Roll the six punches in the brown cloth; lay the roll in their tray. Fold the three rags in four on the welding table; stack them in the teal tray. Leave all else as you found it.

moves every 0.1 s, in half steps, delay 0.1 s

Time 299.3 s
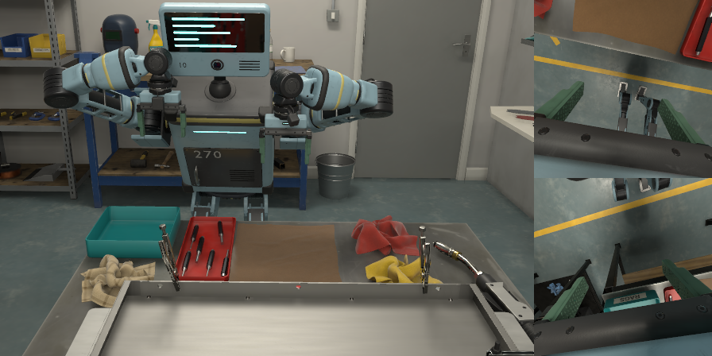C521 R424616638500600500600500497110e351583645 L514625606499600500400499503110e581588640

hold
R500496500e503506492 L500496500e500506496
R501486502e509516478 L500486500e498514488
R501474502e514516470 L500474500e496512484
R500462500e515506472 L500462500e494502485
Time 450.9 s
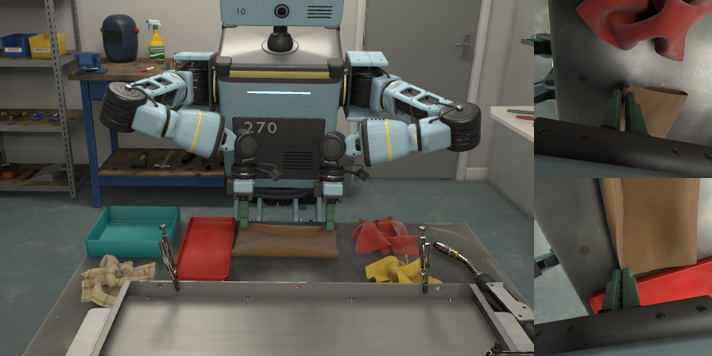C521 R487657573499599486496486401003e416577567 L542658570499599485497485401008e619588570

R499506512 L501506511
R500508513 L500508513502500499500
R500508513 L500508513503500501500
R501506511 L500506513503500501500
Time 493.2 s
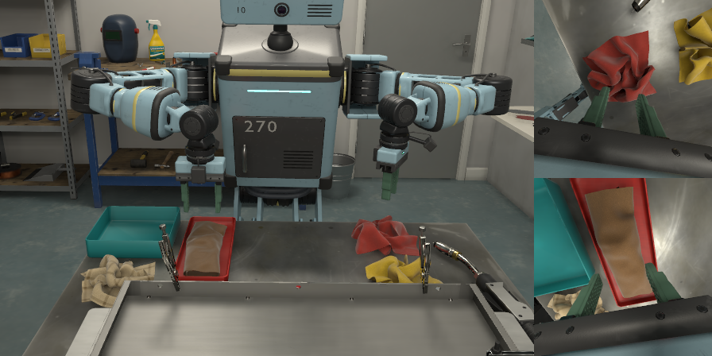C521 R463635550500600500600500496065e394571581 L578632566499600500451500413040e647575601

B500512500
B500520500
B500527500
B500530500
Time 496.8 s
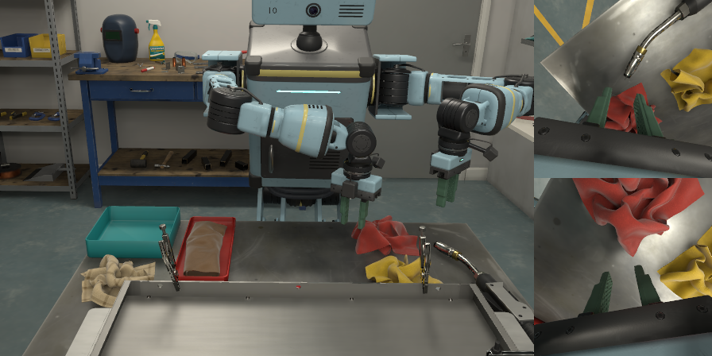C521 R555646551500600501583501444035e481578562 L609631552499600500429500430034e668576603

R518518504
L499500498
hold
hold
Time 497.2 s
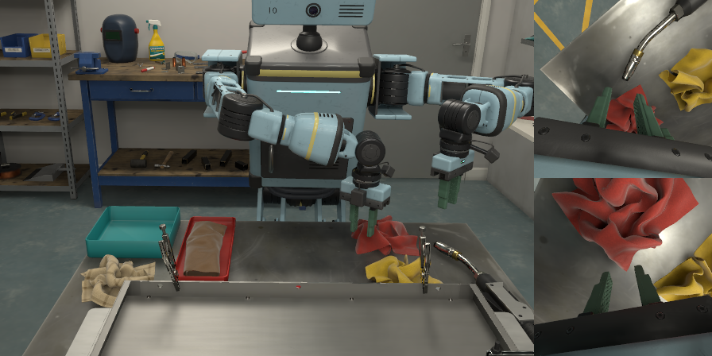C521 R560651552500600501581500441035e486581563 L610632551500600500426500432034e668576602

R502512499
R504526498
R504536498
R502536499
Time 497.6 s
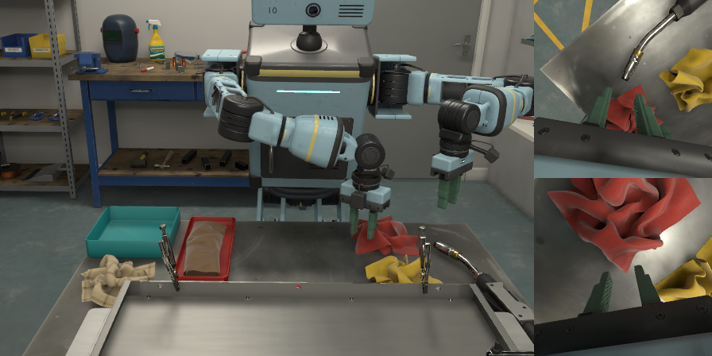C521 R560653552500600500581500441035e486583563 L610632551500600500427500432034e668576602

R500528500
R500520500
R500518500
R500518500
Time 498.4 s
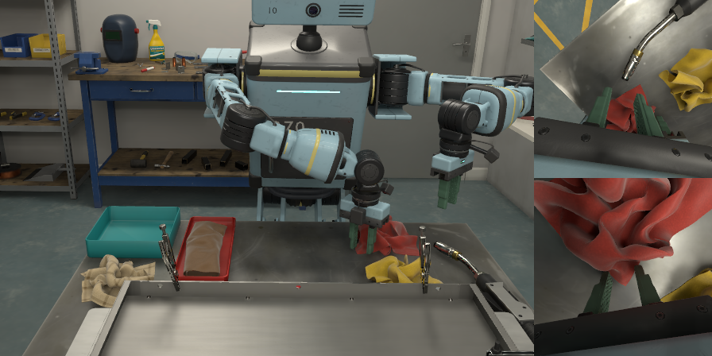C521 R561663552500600501581500441035e488588564 L610632551500600500427500432034e668576602

R500504500
hold
hold
R500504500500500500493
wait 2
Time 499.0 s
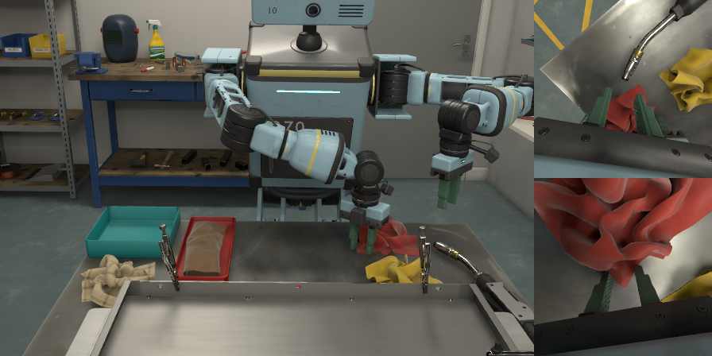C521 R561663552500600501581500441028e488588564 L610632551500600500427500432034e668576602

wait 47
R500504500500500500492
hold
hold
hold
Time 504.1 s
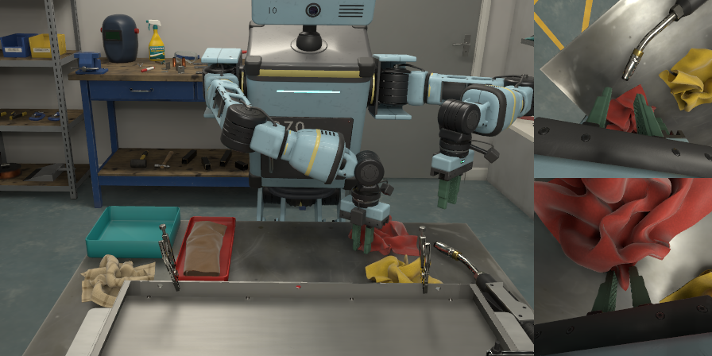C521 R561663552500600501581500441020e488588564 L610632551500600500427500432034e668576602

R500504500498500501494
hold
R500504500500500500497
hold
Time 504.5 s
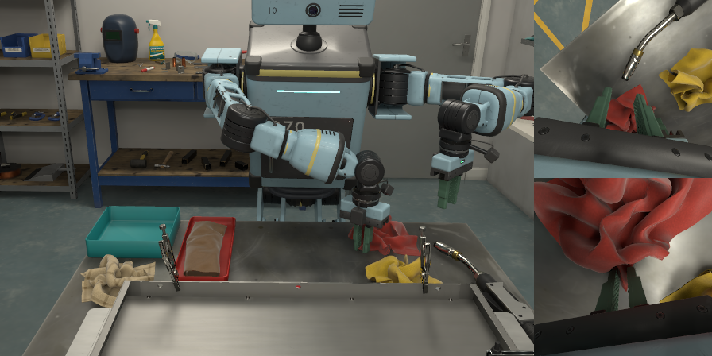C521 R561663552500600500581500441014e488588564 L610632551500600500427500432034e668576602

R499504498500500500497
hold
R500504500500502500503
hold
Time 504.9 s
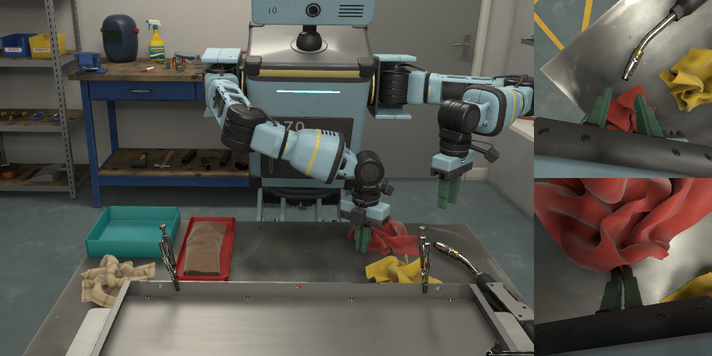C521 R561663552500600500581500441006e488588564 L610632551500600500427500432034e668576602

R499504498500500500497
hold
hold
R500504500500500500504
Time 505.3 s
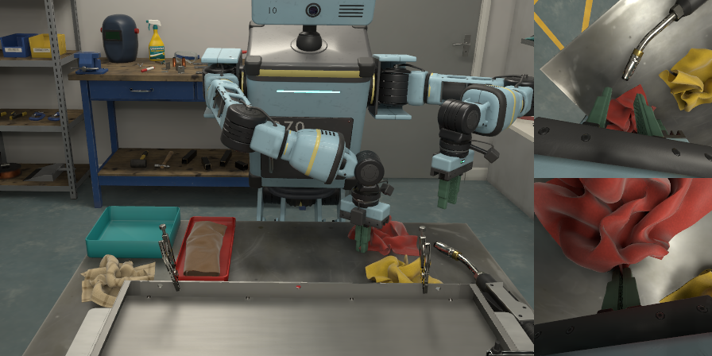C521 R561663552500600500581500441003e488588564 L610632551500600500427500432034e668576602

R500504500500500500495
hold
hold
hold
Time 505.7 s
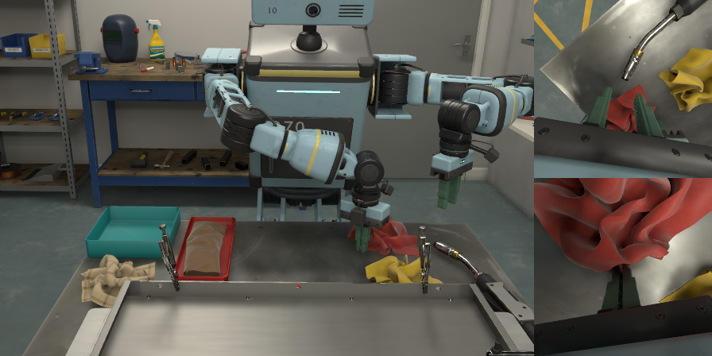C521 R561663552501600500581500441003e488588564 L610632551500600500427500432034e668576602

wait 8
R493494499500502500500 L497504499
R486484498500504500500 L495508498
R479476495500506500500 L489510497
R475476495501508502500 L486512498
R473482496501508502500 L483518498
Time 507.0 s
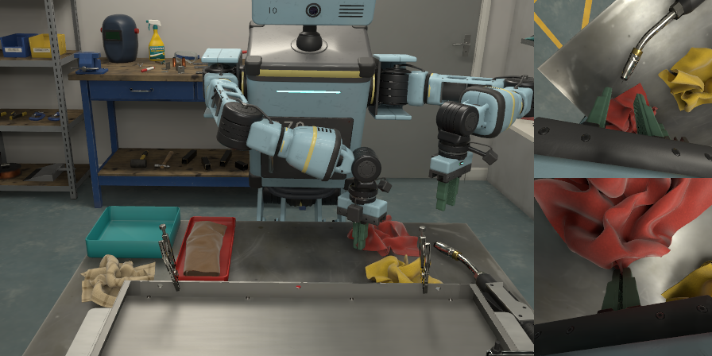C521 R558660552501600500579500439003e485586563 L608633551500600500427500432034e667576601

R471490497500508500500 L479524499
R467492497500508500500 L475530499
R460492496500510500500 L469534500
R458494497500510500500 L464538500e484506472
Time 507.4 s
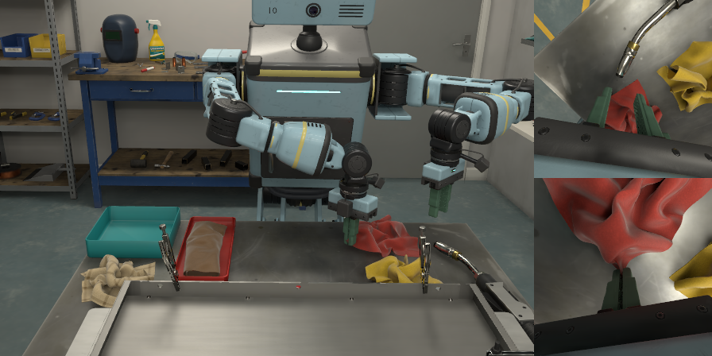C521 R552657551500600500575500434003e478584562 L604638550500600500427500432034e665578597

R459496499501508502500 L464542500
R461496498501508502500 L468540499
R465498498502508499500 L470536500
R472498499502506499500 L475528499
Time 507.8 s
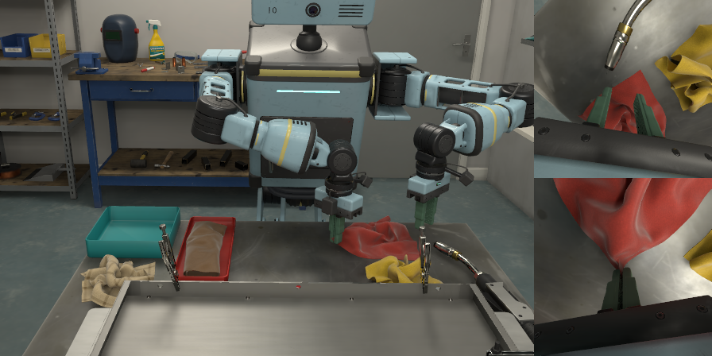C521 R543656551500600500571500429003e470582561 L596646550500600500427500432034e661580591

R479500499500504500500 L482520500
L491512500
R497500499
hold
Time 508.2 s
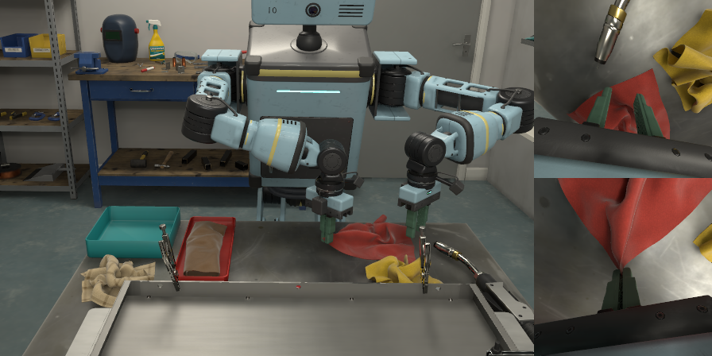C521 R539656550500600500569500427003e465582561 L592651551500600500427500432034e659582588

hold
L493508481498508501500
L482518462498514501500
L479526455500516500500
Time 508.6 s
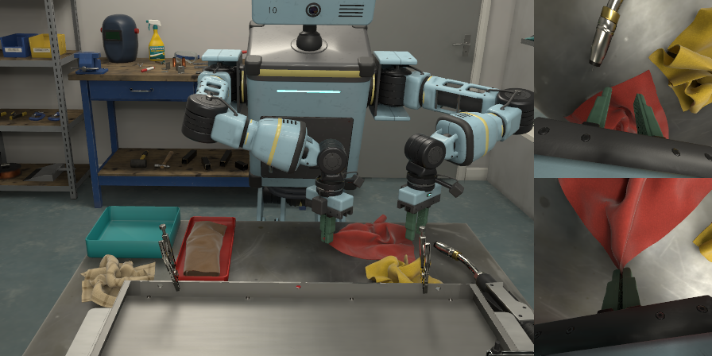C521 R539655550500600500569500427003e465582561 L591652548499600499424499435034e658582587

L482528457502516499500
L488526472500510500500
L494522489
L500522500
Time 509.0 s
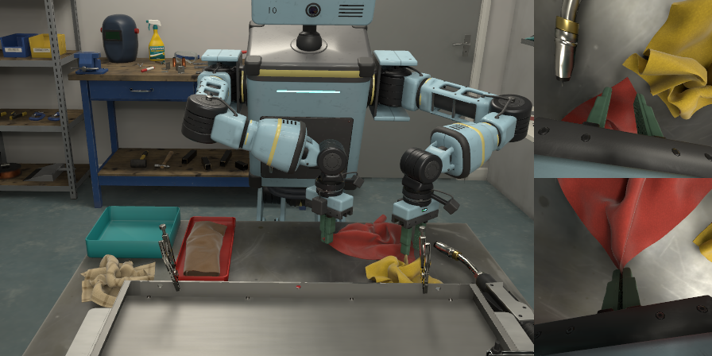C521 R538655550500600500569500427003e465582561 L588659540499600500419499442034e652586581

L500520500
L500520500e496502497
L500518500
L500512500
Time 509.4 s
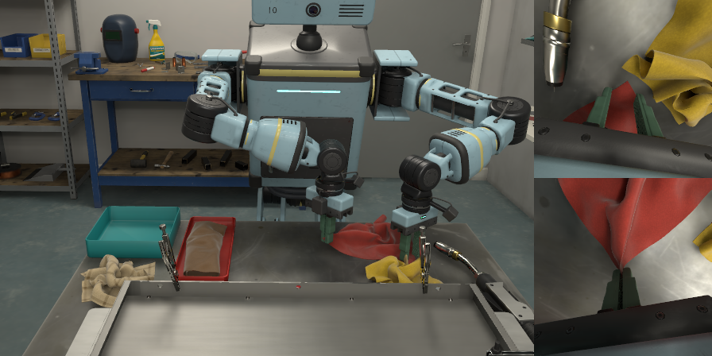C521 R538655550500600500569500427003e465582561 L588662540499600500419499442034e652587580

L501510502
L500504500
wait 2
L500502500500500500490
hold
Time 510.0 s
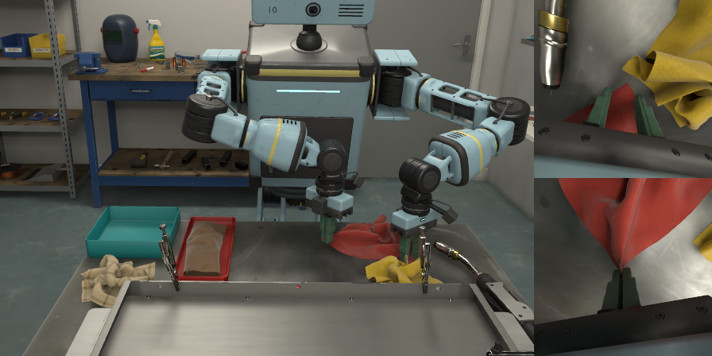C521 R538656550500600500569500427003e465582561 L588664540499600500419499442034e651587580

hold
L500504500500500500497
hold
R500500500
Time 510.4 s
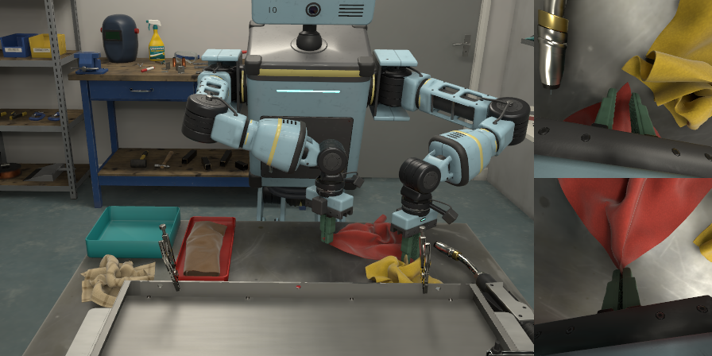C521 R538655550500600500569500427003e465582561 L588664540499600500419499442021e651587580

L500502500500500500490
hold
hold
hold
L501504502500500500494
